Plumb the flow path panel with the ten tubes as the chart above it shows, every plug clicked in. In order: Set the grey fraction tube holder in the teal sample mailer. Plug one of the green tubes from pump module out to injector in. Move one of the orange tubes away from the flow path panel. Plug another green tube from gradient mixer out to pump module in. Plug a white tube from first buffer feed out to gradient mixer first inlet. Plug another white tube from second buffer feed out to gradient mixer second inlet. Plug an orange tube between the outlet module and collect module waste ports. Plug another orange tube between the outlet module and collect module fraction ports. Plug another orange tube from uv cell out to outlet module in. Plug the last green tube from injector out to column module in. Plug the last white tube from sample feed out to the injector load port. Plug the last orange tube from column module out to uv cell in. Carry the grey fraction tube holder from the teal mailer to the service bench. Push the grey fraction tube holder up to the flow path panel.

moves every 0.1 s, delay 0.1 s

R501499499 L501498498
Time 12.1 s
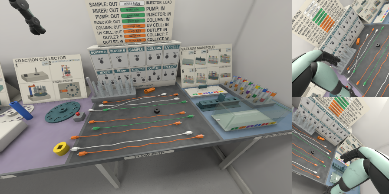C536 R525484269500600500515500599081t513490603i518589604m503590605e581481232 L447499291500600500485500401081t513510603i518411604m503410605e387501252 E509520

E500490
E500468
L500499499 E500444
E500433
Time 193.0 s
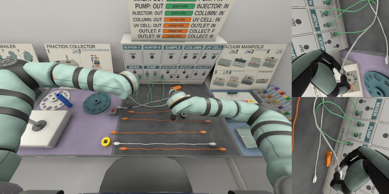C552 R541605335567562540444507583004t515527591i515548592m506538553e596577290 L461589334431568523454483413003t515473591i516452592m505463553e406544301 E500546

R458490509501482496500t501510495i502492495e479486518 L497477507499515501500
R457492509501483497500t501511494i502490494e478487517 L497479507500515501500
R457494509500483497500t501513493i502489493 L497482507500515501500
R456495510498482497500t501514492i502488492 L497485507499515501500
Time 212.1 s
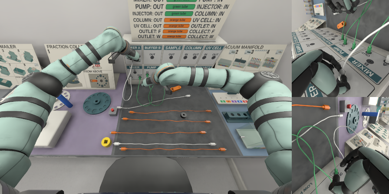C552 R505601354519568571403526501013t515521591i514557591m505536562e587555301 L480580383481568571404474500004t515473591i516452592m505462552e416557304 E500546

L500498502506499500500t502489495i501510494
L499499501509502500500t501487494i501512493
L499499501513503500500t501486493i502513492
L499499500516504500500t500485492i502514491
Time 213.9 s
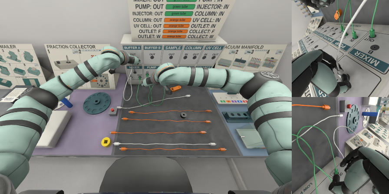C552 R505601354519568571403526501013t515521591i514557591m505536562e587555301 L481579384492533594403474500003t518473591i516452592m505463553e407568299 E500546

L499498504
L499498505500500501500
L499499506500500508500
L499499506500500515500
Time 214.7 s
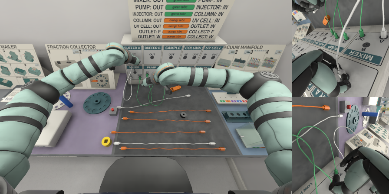C552 R505601355519568571403526501013t515521591i514557591m505536562e587555302 L481579386482528594416446501003t518472591i516452592m505463553e412561303 E500546

L499499504500500511500
L499499503500500504500
hold
hold
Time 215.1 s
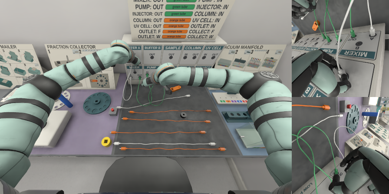C552 R505601355519568571403526501013t515521591i514557591m505536562e587555302 L480579386480526594422437501003t518472591i516452592m505463553e414559304 E500546

R501499499500501500500 L499498502t500485492i503514491
R503499499500503500500 L499498501t500501500i500501500
R506500499500504500500 L500498500i500499500
R509500498500506500500 L500498499t500502500i500498500
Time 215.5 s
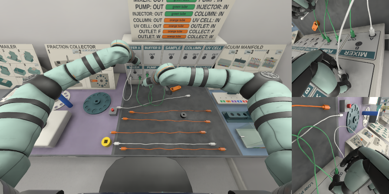C552 R506601354521568570403526504013t515521591i514557591m505536562e588555301 L480579386479526594422437501003t518473591i515452592m505463553e414559304 E500546

R511500497500508500500 L500497493t500502500i500498500
R514500496499509501500 L501495486t500503500i500497500
R516500496499511501500 L503488477499499500500t498507501i499492500m500501503
R517501496498512500500 L505482471499498499500t497504500m500501506
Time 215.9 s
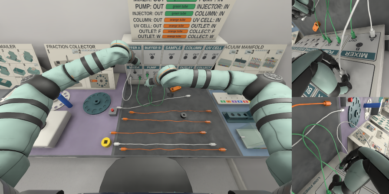C552 R513602353530569565405525518013t515521591i514557591m505536562e591556299 L481577380479527594422437500010t517477591i515447592m505463554e412558302 E500546

R517501496497512500500 L504485470498494497500m500501506
R517501497497512500500 L501492473496488495500m500500505
R517501498497512500500 L499498479494485494500m500500504
R517501498497511500500 L498502483493484495500
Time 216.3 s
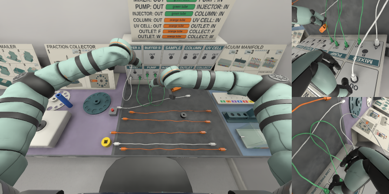C552 R521603352541572555409526534013t515521591i514557591m505536562e593555298 L481574369467534588419442492014t515479591i514442592m505464561e412555303 E500546

R517501497497511499500e503494499 L496502486493484495500
R517501497497512499500 L496501486492484495500
R517502498497512499500 L496501486492484496500
R517502499497511499500 L496502487492484496500t499500500
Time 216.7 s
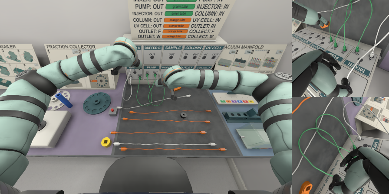C552 R528604351549574545416528546013t515521591i514557591m505536562e594553297 L479575363452545576418446480014t515479591i514442592m505464562e415553304 E500546

R517503499498511499500 L496503487492483497500
R518504499499511499500 L495505487493483497500
R519504499500512499500 L495506487495483497500
R518504499500512499500 L495508487496482498500
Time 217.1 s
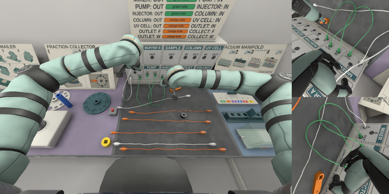C552 R536607350557575534425530559013t515521591i514557591m505536562e596553296 L477578357438554556423447465014t514479591i514442592m505464562e418550305 E500546

R518505500501512499500 L494511487497482498500
R519506501502512498500 L494514487499483498500
R520507501503512498500 L494518487502483498500
R520507502504511499500 L494520488504482498500
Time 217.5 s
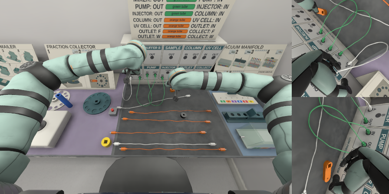C552 R545610351564573524438530572013t515521591i514557591m505536562e598555295 L474584351427558536433448447014t514479591i514442592m505464562e420549306 E500546

R520508502504511499500 L494522488505483498500
R520508502504511499500 L494523488507483498500
R519508503505511499500 L494524488508483497500
R519509504505511500500 L494525489509484496500e504514500
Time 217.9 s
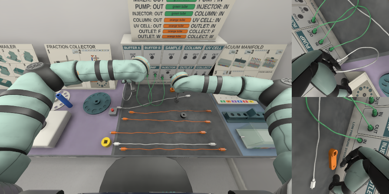C552 R555614352569571516454525585013t515521591i514557591m505536562e600557293 L471597345421558520450457424014t514479591i514442592m505464562e422551306 E500546

R519509504505511500500 L493526489509485496500
R519509503505511500500 L493527489509485496500
R519509504504510500500 L493527489509485495500
R520509504504510500500 L493526490509485495500
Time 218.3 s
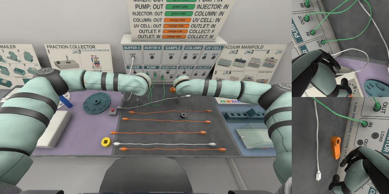C552 R563619354571570510467520592013t515521591i514557591m505536562e601561292 L468608341421560511465470411014t514479591i514442592m505464562e423557306 E500546

R519509504504510500500 L493525490508484494500
R518507504503510500500 L493524489507484494500
R515506503502508500500 L493522490506486494500
R511505502502507500500e499501501 L494518491505488494500
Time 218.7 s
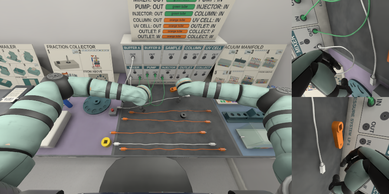C552 R572623356571570503481515597013t515521591i514557591m505536562e602563291 L465620337425566500486483403014t514479591i514442592m505464562e425561306 E500546

R507503501502505500500 L495511493502491496500
R504500500 L496505495501494497500
R502499499500501500500 L498501497
hold
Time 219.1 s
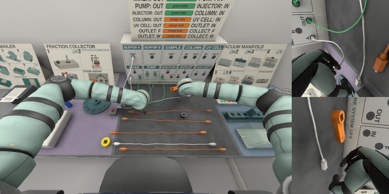C552 R575624356571570500487513598013t515521591i514557591m505536562e602563291 L464624334429570493497487401014t514479591i514442592m505464562e424562305 E500546

hold
hold
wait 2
R498498499
hold
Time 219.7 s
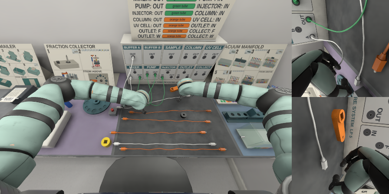C552 R575625356571570500487513598013t515521591i514557591m505536562e602563291 L464624334429570493497487401014t514479591i514442592m505464562e424563306 E500546

hold
hold
R499502498
R498507498
R497512498
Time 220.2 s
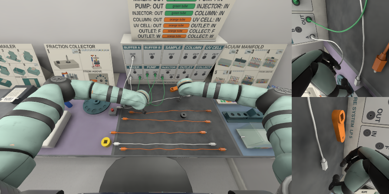C552 R574626356571570499487513598013t515521591i514557591m505536562e601564291 L464624335429570493496487401014t514479591i514442592m505464562e424563306 E500546

R497516498
R498515498
R499510499
R499506499
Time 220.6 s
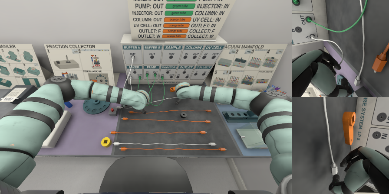C552 R574633356572570499487514598013t515521591i514557591m505536562e599568291 L464624334429570493496487401014t514479591i514442592m505464562e424563306 E500546

R499504499
R499502499
hold
hold
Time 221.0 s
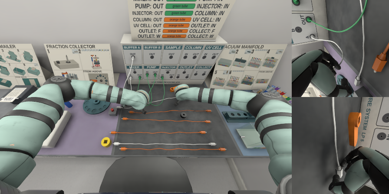C552 R573635356571570500487513598013t515521591i514557591m505536562e599569291 L464624335429570493496487401014t514479591i514442592m505464562e424563306 E500546

Rt500505500i500496501
hold
Ri501496501
R500499498i501495500
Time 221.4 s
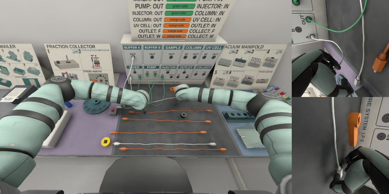C552 R573634356571570500487513598007t515526591i515554592m505536562e599569291 L464624335429570493496487401014t514479591i514442592m505464562e424563306 E500546

Rt500501500i501495500
Rt500501500i501495500
Rt500502500i500499500
Rt500500499i500498499
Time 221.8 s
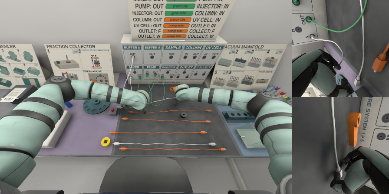C552 R573634356571570500487513598004t515526591i515551592m505536562e599569291 L464624335429570493496487401014t514479591i514442592m505464562e424563306 E500546

Rt500503497i500495497m500500498
Rt500506496i501493496m500500497
Rt501505498i501495498
Rt501504499i501496499m500500497
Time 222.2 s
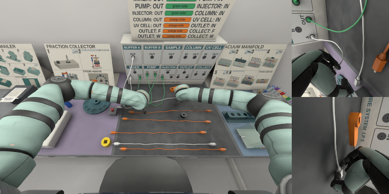C552 R573635356571570500487513598004t515527590i515549591m505536559e599569291 L464624335429570493496487401014t514479591i514442592m505464562e424563306 E500546

Rt500503499i500497499
Rt500503499m500500497
Ri500497499
Rm500500498
R500496499m500501498
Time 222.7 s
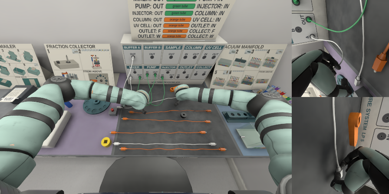C552 R573635356571570500487513598004t515527590i515549591m505537556e599569291 L464624335429570493496487401014t514479591i514442592m505464562e424563306 E500546

R500490499
R503484500
R508481500
R514483501
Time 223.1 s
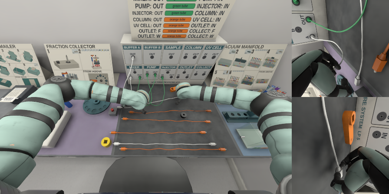C552 R576628356571570500487513598004t515527590i515549591m505537555e601566290 L464624334429570493496487401014t514479591i514442592m505464562e424563306 E500546

R519488502
R519492502
R516494501e507492496
R510496500
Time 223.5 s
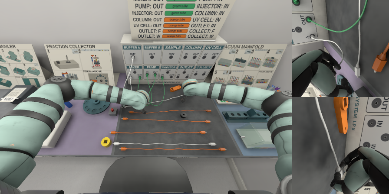C552 R583626357571570500487513598004t515527590i515549591m505537555e606562288 L464624335429570493497487401014t514479591i514442592m505464562e424563306 E500546

R503497499
R500498499 L499499499
hold
hold
L500500499500498500500
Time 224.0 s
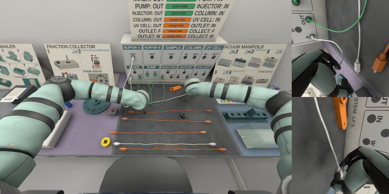C552 R584626357571570500487513598004t515527590i515549591m505537555e606562287 L464625335429570493497487401014t514479591i514442592m505464562e424563306 E500546

L501502498500496500500
L502506498500493500500
L502509498500490500500
L503510498500489500500
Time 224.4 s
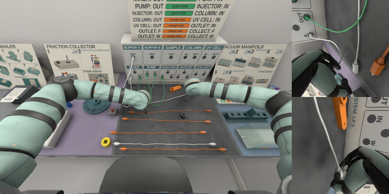C552 R584626357571570500487513598004t515527590i515549591m505537555e606562287 L464628334430570486507487401014t514479591i514442592m505464562e428564306 E500546

L503511498500490500500
L501511498500494500500
L500510498500497500500
L500508498
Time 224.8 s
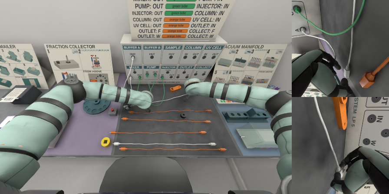C552 R584626357571570500487513598004t515527590i515549591m505537555e606562287 L466633334432570478518487402014t514479591i514442592m505464562e433566306 E500546

L499506499
hold
L499500498
hold
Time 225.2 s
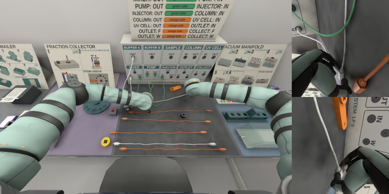C552 R584626357571570500487513598004t515527590i515549591m505537555e606562288 L466635334432570478518487402014t514479591i514442591m505464562e433568306 E500546

hold
Lt501495499i501505500
hold
hold
Lt500498500i500504500
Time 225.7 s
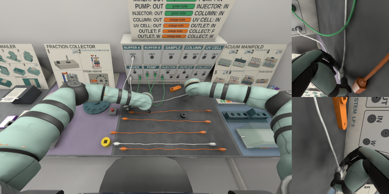C552 R584626357571570500487513598004t515527590i515549591m505537555e606562288 L466635334432570478518487402008t515476590i515445591m505464562e433568306 E500546

Li501504500
Lt500499500i501504500
Lt500498500i500504500
Lt500497500i500504500
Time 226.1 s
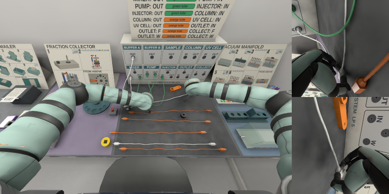C552 R584626357571570500487513598004t515527590i515549591m505537555e606562287 L466635334432570478518487402005t515474590i515449591m505464562e433568306 E500546

Lt500501500i500501500
Lt501497498i501503498m500500499
Lt501494497i501506497m500500497
Lt501493497
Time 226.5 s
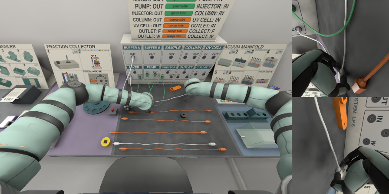C552 R584626357571570500487513598004t515527590i515549591m505537555e606562287 L466635334432570478518487402004t515473590i515450591m506464561e433568306 E500546

Lt500493497i501507497m500500497
Lm500500497
hold
Lm500500497
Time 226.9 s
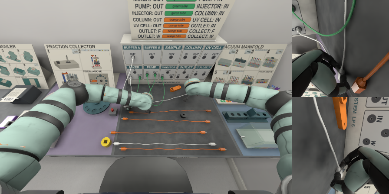C552 R584626357571570500487513598004t515527590i515549591m505537555e606562287 L466635334432570478518487402003t515473590i515450591m506464556e433568306 E500546

hold
hold
L499496498m500500498e498503499
L499490498
L499485499t501495498i501505498m500499498
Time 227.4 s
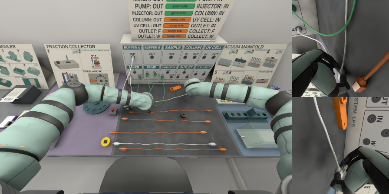C552 R584626357571570500487513598004t515527590i515549591m505537555e606562287 L466632333432570478518487402003t515473590i515451591m506464554e433567306 E500546

L499483499t500497499i500503499
L499487499m500499500
L499493499
Lm500500501
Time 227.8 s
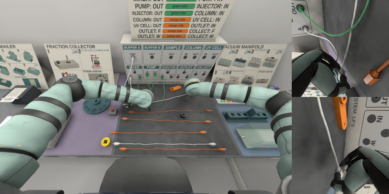C552 R584626357571570500487513598004t515527590i515549591m505537555e606562287 L465628334432570478517487402004t515473590i515450591m506463554e432563307 E500546

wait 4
L499499499
hold
hold
R499498495t501504498 L500496494t501496498i501504498m500500501
R499497490t501506497i501495498 L501492489500501500500t500493497i501506497
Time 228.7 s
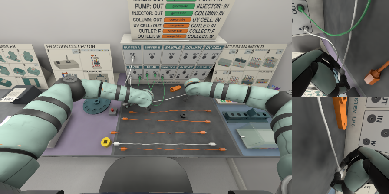C552 R584626356571570500487513598004t515527590i515549591m505537555e607562287 L466628333432570478518487402004t515473590i515451591m506463554e432562307 E500546

R499496482t501507497i501494497m500500499 L503484485499504501500i501507497m500500499e503480503
R498495474i501493497 L505477484498507501500t500493497e505472504
R498493467m500500499 L505474490497510502500t501492497m500499498e500478502
R498493462498500500500t500509496i501492496m500500499 L504474498497513503500t501491496i502509496
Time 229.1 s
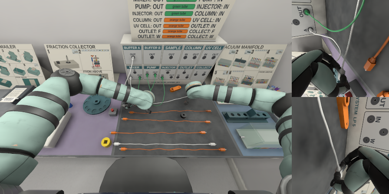C552 R584625348571570500487513598004t515527590i515549591m505537554e611560283 L467621328429569483510485402004t515473590i515451591m506463554e433553308 E500546

R497493460497500500500t501511495i502491495 L503474503497515502500t501492496i502508496
R495491460497500500500t501512494i502489494 L503474505498516502500t500493497i501507497e490489500
R491483466496497500500t501513493i503488493 L503474506499516502500e491486499
R487475475495493500500t501515492i503487492 L503476506499515502500e489491499
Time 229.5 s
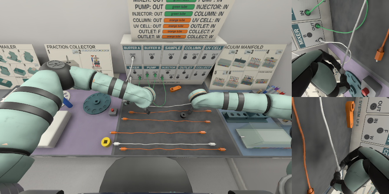C552 R582621331571570499486517598004t516527590i515549591m505537553e617557277 L469610330425566498487482403004t515473591i516451591m506462553e429547308 E500546

R483469487495490500500i503486492 L503477506500515501500e486497498
R481466498495488500500 L502479506500515501500t501492496e485502497
R479462504495487500500 L502480507501515502500t501493497
R479462506495487501500t500514493i502488493 L502483506501516502500
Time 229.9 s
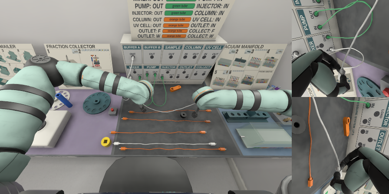C552 R575608328570571505470523592003t516527591i515549592m505537553e617549277 L470601334425564515465481408004t515473591i515451592m506462553e423546307 E500546

R479463507496487502500t500509495i502492496m500501499 L503485506500516503500
R479464508497486502500t500507496i500493496 L503486507500515503500
R479466508497486501500i498494497 L503489507500515504500t501492496
R478468508498486501500 L503490507500516505500t500493497e489513497
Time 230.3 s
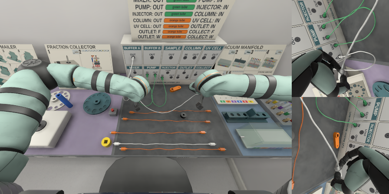C552 R565591332566573517448528581004t515527590i515548592m505538552e616541279 L473594339428560535443478421004t515473591i515451592m506462553e418548306 E500546

R477472507499486502500 L503491507499516506500e489513497
R477475507499486502500 L502493507498515507500t501491496i502508496
R478478508500486502500 L502494507497515507500t501490495i502509495
R478482508501486502500 L503496508496516507500t501491495i502508495
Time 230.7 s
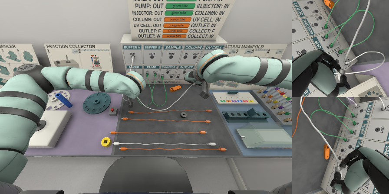C552 R555580336559575529431527567004t515527590i515549592m505538552e613538281 L474591343433555550429470437004t515473591i516451592m506462553e414551304 E500546

R477484508502486502500 L503497508496516508500t501492496i501507496
R477487508502486502500 L503498507495515509500t501491495i501508495
R478490507503487502500 L503498508495514509500t500492496i500507496
R478492507504487502500t501508496i502493496 L503499508494514509500
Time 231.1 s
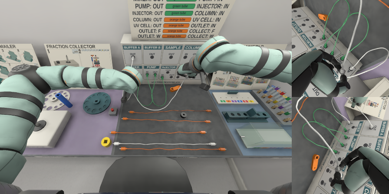C552 R545575341549576543418524552004t515527590i515549592m505538552e610539285 L476590347439550561421456457004t515473591i516451591m506462553e413550304 E500546

R479494507504487501500t500507497i501494497 L503500508493515509500t501491495i501508495
R478496508504487501500 L503500510493515509500t501489495i502510495
R478497508503487501500 L503502512493514508500t501487494i502511494
R478498508503487501500 L502505516493514508500t501486493i501512493
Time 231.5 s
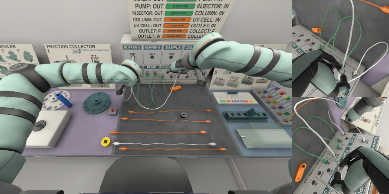C552 R535573345538574556409520536004t515527590i515549592m505538552e607542288 L478591353446549568421442480003t515472591i519451591m506462553e413549304 E500546

R477499508504487501500 L502511522493513508500t502485491i499513491
R476499508504486500500t501507497 L502517529494512508500
R476499509503486500500t501508496i501493496 L501523533495508506500i502514491
R477499509503486500500 L500526535497503503500
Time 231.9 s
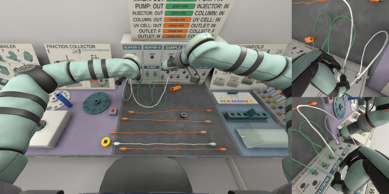C552 R524573350525571566403518517004t515527590i515549592m505538552e602546292 L479599365452551572427432499003t515472591i515451591m506462553e419553305 E500546

R480499507502488500500t501510496i502491495 L500523534498501502500
R483499505501490500500t501511495i502490494 L500517530
R488498503501493500500t501510495i502491495 L500509521
R493498501500496500500t501507497i501494497 L499503513
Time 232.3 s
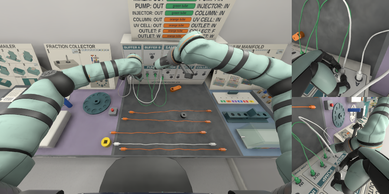C552 R516573353515570570402519503004t515527590i515549592m505538552e598548295 L479608378452551571428430501003t515472591i516451591m506462553e427558306 E500546

L499500505t501485492i502513492
Lt500490495i501509495
R499498499 L500498499t500492496i501507496
hold
